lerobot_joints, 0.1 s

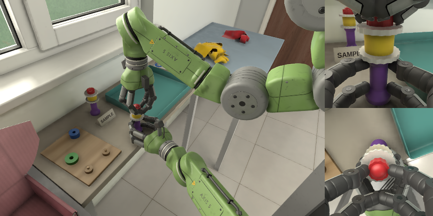R joints 26 -35 84 64 116 155 -127, 388 -337 115, -3 5 -100, -80 -59 -1, 19, tips 19 -18 146, 18 18 146, -18 5 141, -18 -5 141. L joints -67 12 -1 62 56 24 25, 394 -348 36, 65 -75 -10, -75 -66 0, 17, tips 18 16 146, 18 -17 145, -18 -18 146, -18 18 146. Torso joints 661. Base. Camera 322 164 548, -1 -76 -65, -100 -3 6
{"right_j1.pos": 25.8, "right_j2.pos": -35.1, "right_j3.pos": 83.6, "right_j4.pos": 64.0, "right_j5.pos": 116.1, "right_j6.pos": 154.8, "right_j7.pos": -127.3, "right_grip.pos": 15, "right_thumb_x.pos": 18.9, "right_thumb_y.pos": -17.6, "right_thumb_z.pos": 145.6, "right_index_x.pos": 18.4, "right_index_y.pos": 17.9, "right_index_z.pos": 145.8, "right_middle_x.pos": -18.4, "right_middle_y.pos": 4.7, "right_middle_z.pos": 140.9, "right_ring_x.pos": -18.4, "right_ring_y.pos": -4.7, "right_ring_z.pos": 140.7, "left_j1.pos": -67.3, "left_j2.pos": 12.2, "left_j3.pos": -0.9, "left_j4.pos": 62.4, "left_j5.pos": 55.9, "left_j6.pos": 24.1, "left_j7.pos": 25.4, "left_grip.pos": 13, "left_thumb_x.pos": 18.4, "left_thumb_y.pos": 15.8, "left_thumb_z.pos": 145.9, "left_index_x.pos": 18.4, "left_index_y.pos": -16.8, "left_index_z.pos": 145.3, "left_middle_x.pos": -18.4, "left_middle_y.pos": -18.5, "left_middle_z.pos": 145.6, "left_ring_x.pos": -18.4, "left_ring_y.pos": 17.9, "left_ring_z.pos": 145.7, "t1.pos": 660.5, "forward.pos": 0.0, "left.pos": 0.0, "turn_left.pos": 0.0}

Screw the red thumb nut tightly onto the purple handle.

{"right_j1.pos": 25.6, "right_j2.pos": -34.1, "right_j3.pos": 82.6, "right_j4.pos": 64.8, "right_j5.pos": 118.5, "right_j6.pos": 153.6, "right_j7.pos": -98.0, "right_grip.pos": 4, "right_thumb_x.pos": 18.8, "right_thumb_y.pos": 16.8, "right_thumb_z.pos": 126.0, "right_index_x.pos": 18.4, "right_index_y.pos": -28.1, "right_index_z.pos": 114.9, "right_middle_x.pos": -18.4, "right_middle_y.pos": -25.1, "right_middle_z.pos": 119.3, "right_ring_x.pos": -18.4, "right_ring_y.pos": 25.2, "right_ring_z.pos": 120.0, "left_j1.pos": -67.3, "left_j2.pos": 12.0, "left_j3.pos": -0.9, "left_j4.pos": 62.6, "left_j5.pos": 55.8, "left_j6.pos": 24.2, "left_j7.pos": 25.5, "left_grip.pos": 1, "left_thumb_x.pos": 19.0, "left_thumb_y.pos": -16.4, "left_thumb_z.pos": 126.8, "left_index_x.pos": 17.4, "left_index_y.pos": 28.2, "left_index_z.pos": 113.3, "left_middle_x.pos": -20.4, "left_middle_y.pos": 26.5, "left_middle_z.pos": 115.6, "left_ring_x.pos": -20.4, "left_ring_y.pos": -25.1, "left_ring_z.pos": 118.7, "t1.pos": 659.7, "forward.pos": -0.2, "left.pos": 0.1, "turn_left.pos": 0.0}
